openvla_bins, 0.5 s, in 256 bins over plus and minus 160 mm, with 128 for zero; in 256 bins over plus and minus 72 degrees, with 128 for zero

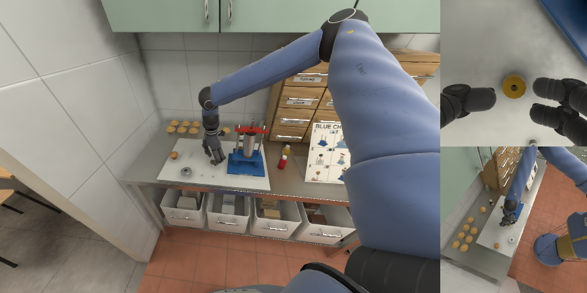R -41 70 823, 0 76 65, 61 51 -61, 35, tips 0 -29 158, 15 28 159, -15 28 159. Base. Head -14 40. Camera 633, 0 -76 -65

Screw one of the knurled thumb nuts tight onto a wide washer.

127 148 145 128 128 128 41 128 132 128 128 124 129 128 124 129 128 128 128 128 128
